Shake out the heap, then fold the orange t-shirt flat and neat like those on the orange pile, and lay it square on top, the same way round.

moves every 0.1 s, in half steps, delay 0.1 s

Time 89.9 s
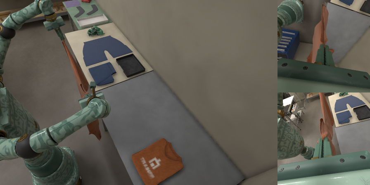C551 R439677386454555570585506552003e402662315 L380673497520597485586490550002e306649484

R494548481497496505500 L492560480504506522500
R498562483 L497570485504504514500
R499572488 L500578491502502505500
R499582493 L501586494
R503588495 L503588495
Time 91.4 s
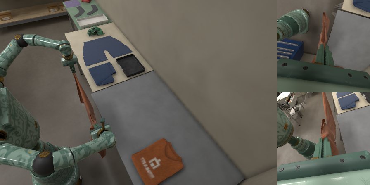C551 R441743379451554568584509554003e409687306 L382741490506599487588501547002e307677502

hold
hold
hold
R500500500
R500500500
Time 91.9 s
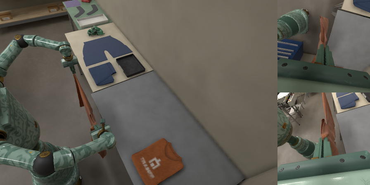C551 R441743379451555568584509553003e409688306 L382742490506599488588500547002e307678502

R500500500
hold
hold
R500498500
E500503
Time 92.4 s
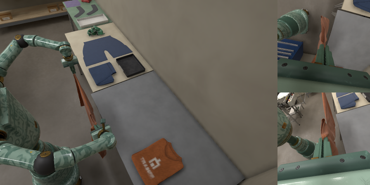C551 R441743379451555568584509553003e409689306 L382742490506599488588500547002e307678502

E500521
E500548
E500571
E500574
E500554
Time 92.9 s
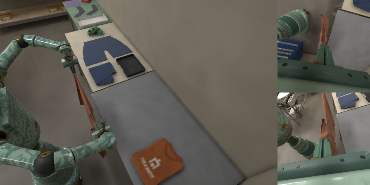C551 R441743379451555568584509553003e409689306 L382742490506599488588500547002e307678502

hold
hold
hold
hold
hold
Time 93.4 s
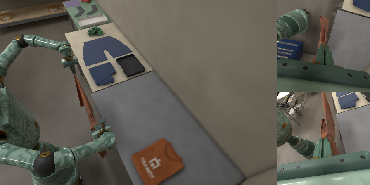C551 R441743379451555568584509553003e409689306 L382742490506599488588500547002e307678502

hold
hold
hold
hold
hold
hold
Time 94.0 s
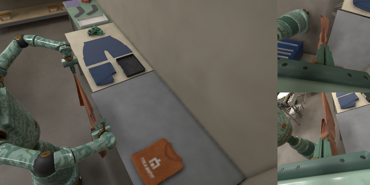C551 R441743379451555568584509553003e409689306 L382742490506599488588500547002e307678502

R502504501500492504500 L501514503
R505508503500486509500 L503528506
R506508506500486513500 L507536508
R506508506500486513500 L507532508
L503518504
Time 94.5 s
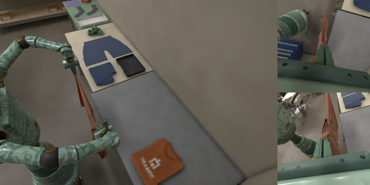C551 R442745379443551564579514560003e412694314 L383747491506599487588500547002e308681502

L498502499501502498500
hold
L498498499500500500500
hold
hold
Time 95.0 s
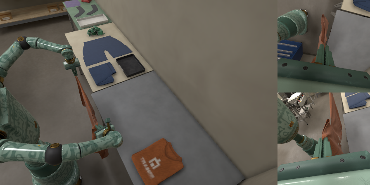C551 R442745380439550562576516562003e412697318 L384749491507599488589500546002e309682502

hold
L496498498
R498504499 L496504498
R498512499e501516498 L498512499e502514501
R500520500e503526495 L500520500e499524502
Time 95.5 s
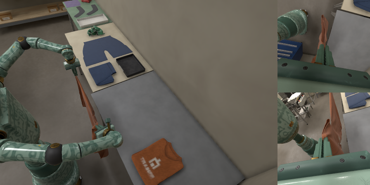C551 R443746380439550562576516562003e412697318 L384750491507599488589500546002e309683502

R500528500e503532495 L500526500e500534504
R498532499e503534495 L500532500e500538504
R498540499e503540495 L497540501e500544504
R498546499e505548496 L497548501e499554506
R500542500e505544496 L500544500e502550505
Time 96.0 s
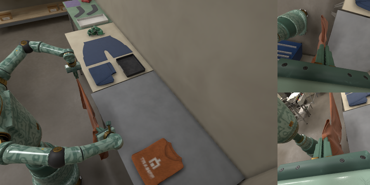C551 R443755380439550562576517562003e413706317 L384759492506599488589500546002e309692504

R498542499e505542496 L501540498e501544503
R498536499e505536496 L498536499e500540504
R498532499e504534493 L498532499e500538504
R498534499e506536494 L498534499e500540504
R498534499e506536494 L498536499e502540505
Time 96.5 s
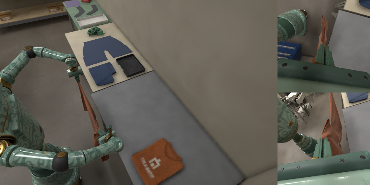C551 R443766380439550562576516562003e414717315 L384770492507599488589500546002e309705505

R500530500e505532496 L500532500499500502500e501536503
R498532499e506534494 L500530500e503536504
R499534497499498502500e506536494 L498534499e501538507
R498538499e506540494 L498540499e500544509
R497542501e506544489 L500542500e500548509
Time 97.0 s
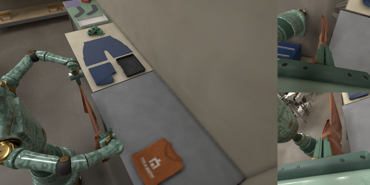C551 R443776380439550561576517563003e415727314 L384780492506599487589500546002e309715507

R500544500e506544489 L500542500e500550509
R501544498e506544489 L498544499e500552509
R498540499e507544488 L498542499e500548509
R498540499e507544488 L500542500e502548510
R500542500e507544488 L498544499e502552510
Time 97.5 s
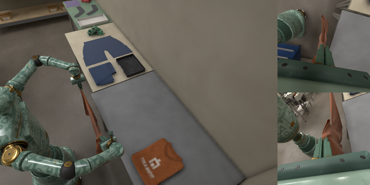C551 R443788380438550561576517563003e417739311 L384792492506599487589500546002e310729509

R500544500e507546488 L498544499e502552510
R498544499e507546488 L500542500e502550510
R498546499e507546488 L500546500e502552510
R500544500e507542490 L498546499e501554512
R500542500e506538492 L498544499e501554512
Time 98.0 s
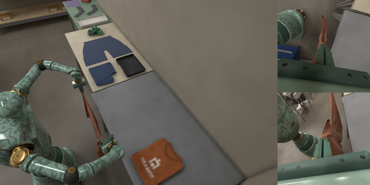C551 R443801380438550561576517563003e419752308 L384805492506599487589501546002e310744512

R498540499e506534492 L498540499e502550510
R498540499e508532493 L498540499e502548510
R498542499e508532493 L500540500e503550511
R498542499e508532493 L500542500e502554513
R498542499e508534493 L498544499e502556513
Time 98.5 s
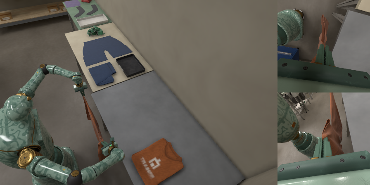C551 R443813380438550561576517563003e421762306 L384817492506599488589500546002e311758515

R498540499e508534493 L497544501e501556512
R498538499e508530493 L498538499e501554512
R498532499e506528492 L498532499e502552513
R499526497e505526491 L498526499e502546510
R499518497501500498500e504518493 L498518499e501534507
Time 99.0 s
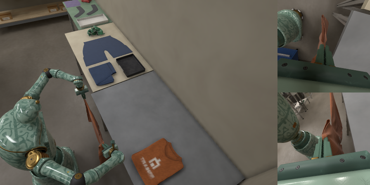C551 R443824380438550561576517563003e424770304 L384828492506599488589500546002e311773519

R496508498 L496510498500500500500e500522504
Le499512502
R498500499 L498500499
hold
hold
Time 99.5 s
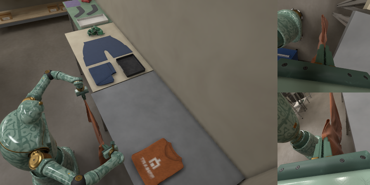C551 R443826380439550561576516563003e424773303 L384830492506599488589500546002e311778520

hold
hold
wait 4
B501500500
B502500500
B504499501
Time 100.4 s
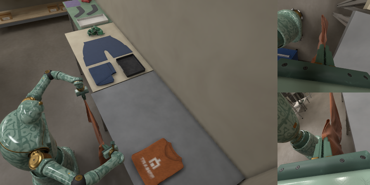C551 R443827380439550561576516563003e424773303 L384830492506599488589500546002e311778520

B506499501
B507499501
B508498501
B510498502
B511498502
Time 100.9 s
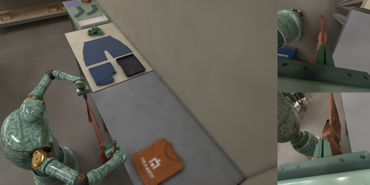C551 R446827382439550561576516563003e428773304 L387831493506599488588500547002e314778521

B512498502
B513498502
B515498502
B516497503
B517497503
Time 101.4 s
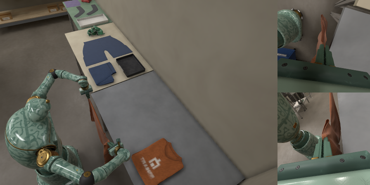C551 R453827385438550561575516564003e435773308 L393831496506599488588500548002e320778523

B518497503
B519497503
B519497503
B520496503
B521496503
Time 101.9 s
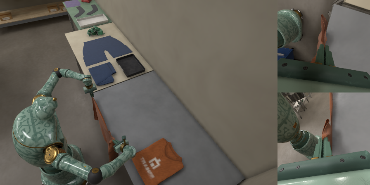C551 R463827390437550560575517564003e445773312 L402831501506599488587500549002e328778527

B522497504
B522497504
B522496504
B523496503
B523496503
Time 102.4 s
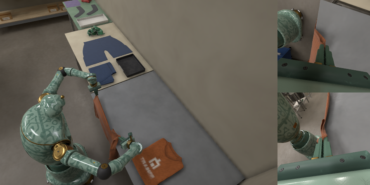C551 R475827396436550559574516566003e458773318 L411831506507599488587500550002e337778531

B523496504
B524496504
B524496504
B523496504
B523496504
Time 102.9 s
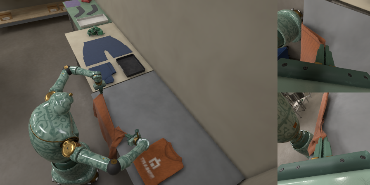C551 R487827403436550558573517567003e471773325 L422831512507599488586500551002e347778536

B522496503
B522496503
B522496504
B521497504
B520497503
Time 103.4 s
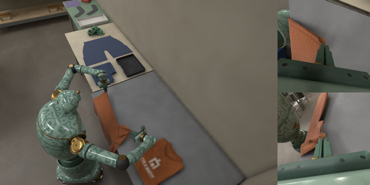C551 R498827410435550557572517568003e484773331 L432831517507599488585500552002e357778540

B520496503
B519497503
B518497503
B517497503
B516497502
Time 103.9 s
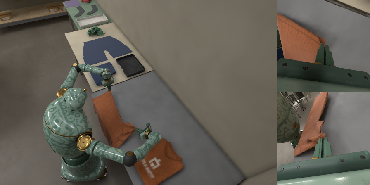C551 R508827415434550556571517568003e494773337 L440831522507599488585500553002e365778544

B515497502
B514498502
B512498502
B511498502
B510498502
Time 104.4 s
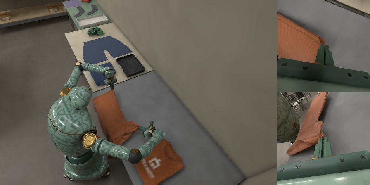C551 R515827419434550556570517569003e502773341 L447831526507599488584500554002e372778547

B509499501
B507499501
B506499501
B505499501
hold
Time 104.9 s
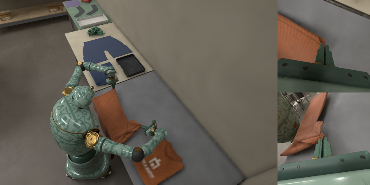C551 R519827422433550555570516569003e507773343 L450831528507599488584500554002e375778549

hold
hold
hold
hold
L500498500
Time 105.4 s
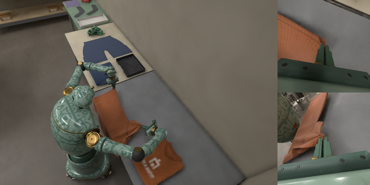C551 R519827422433550555570516569003e508773344 L450831528507599488584500554002e376778549

hold
L498498499
hold
hold
hold
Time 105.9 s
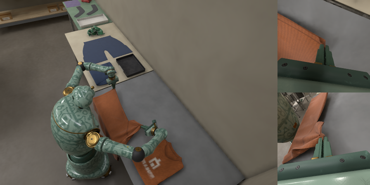C551 R519827422433550555570516569003e508773344 L450830528507599488584500554002e376778550

R503500502498500499500 L503500502
R523504515493502496500 L520502513503502499500
R542508530486504493500 L536504526504506498500
R553510540482506491500 L544506531504508498500
R556510539482506488500 L546506532505508496500
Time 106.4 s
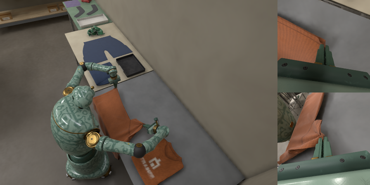C551 R526828426436556553572519567003e509772350 L456831532507599489586499552002e379778549

R555510536482508488500 L546504532507506497500
R554510538483508489500 L546504532507506497500
R556510539488510485500 L546506532506504494500
R556510539492512480500 L546508532508500491500
R556508539493512478500 L544506531510500492500
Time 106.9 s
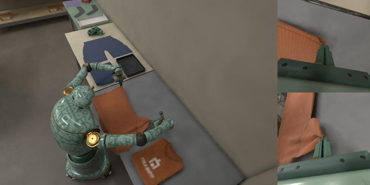C551 R541831437447570548579519558003e512773369 L469834541510599494588494547002e390778547

R557508540494512480500 L543506533510500492500
R557508540497514479500 L545506534509498489500
R556508539501516477500 L546506532509498489500
R556506539507518476500 L544504531511500491500
R556508539512520474500 L544506531514500490500
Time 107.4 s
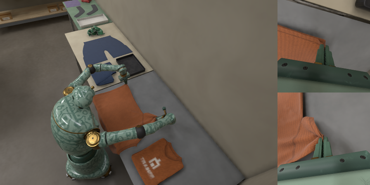C551 R556833448468580551588505547003e512776384 L481836550518598502587483547002e398780544

R554508538514520471500 L546506532515500488500
R552508537514518471500 L544506531514500490500
R551506536514518471500 L542504530512500489500
R550508533516520472500 L541506529510498488500
R547508531516520472500 L536506529510498488500
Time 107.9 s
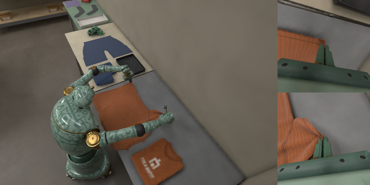C551 R570836459497577564592477531003e511776388 L494838559527595513585470544002e407783540

R545508530515520474500 L536506526508500488500
R543508529515520474500 L536508526506500487500
R542510528516518472500 L534508525506500487500
R540508526516518472500 L535506523508500488500
R538506523514518476500 L532506521507500490500
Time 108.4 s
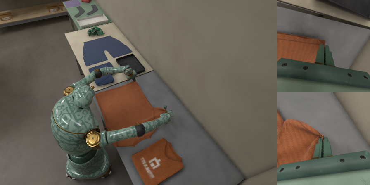C551 R582839467526564572587453510003e511779389 L503841566536591519581459543002e413787536

R523504513508512484500 L518504512
R508500503
R499498497501502498500 L499496502501500498500
R499498497
hold
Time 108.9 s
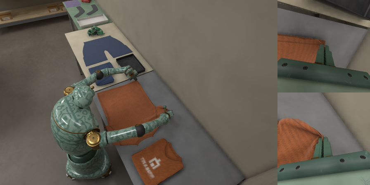C551 R586840470537558573583444501003e511782390 L507842569540589521579455542002e417788533

hold
hold
hold
hold
hold
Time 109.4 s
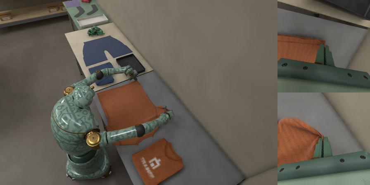C551 R586840470537558573583444502003e511782390 L507842569540589521579455542002e417788533

hold
hold
hold
hold
hold
hold
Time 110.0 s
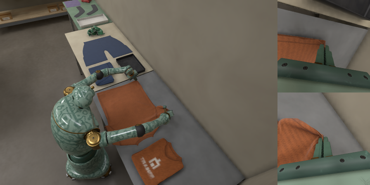C551 R586840470537558573583444502003e511782390 L507842569540589521579455542002e417788533

hold
R513494509503508492500 L509498504503500495500
R527490518504516486500e491502528 L518498509505500489500
R532488521504520483500 L521500512506500487500
R533486519502520482500 L521500512506500487500
R531488518504518483500 L521498509506500487500
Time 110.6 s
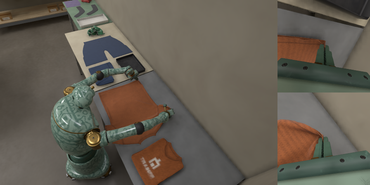C551 R592838473550552569577437491003e509783394 L511842571546586524576448540002e418790533

R529490517505518484500 L518496509507500490500
R518492512502512489500 L510498507504500493500
R505496503501504496500
hold
hold
